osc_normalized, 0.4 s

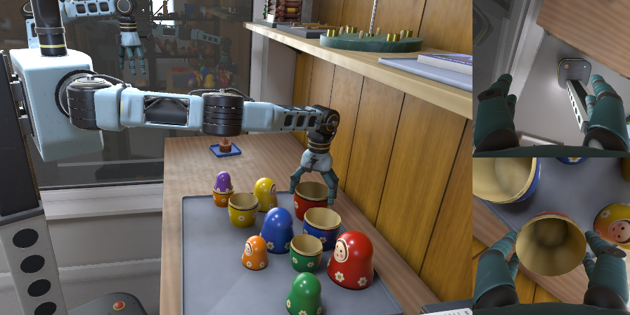R 597 -420 83, 0 0 -100, -45 90 0, 99, tips 19 -58 132, 19 57 132, -19 56 132, -19 -57 132. L 363 327 336, 0 0 -100, 0 -100 0, 112, tips 19 66 131, 19 -66 131, -19 -66 131, -19 66 131. Base. Camera -102 -1002 588, 53 74 -41, 82 -58 2

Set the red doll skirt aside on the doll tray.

[-0.006, 0.000, 0.052, 0.000, 0.000, 0.000, -0.40, 0.000, 0.081, 0.007, 0.000, -0.123, 0.015, 0.000, -0.121, 0.015, 0.000, 0.119, 0.014, 0.000, 0.000, 0.000, 0.000, 0.000, 0.000, -1.00, 0.000, 0.000, 0.000, 0.000, 0.000, 0.000, 0.000, 0.000, 0.000, 0.000, 0.000, 0.000, 0.000, 0.000, 0.000]
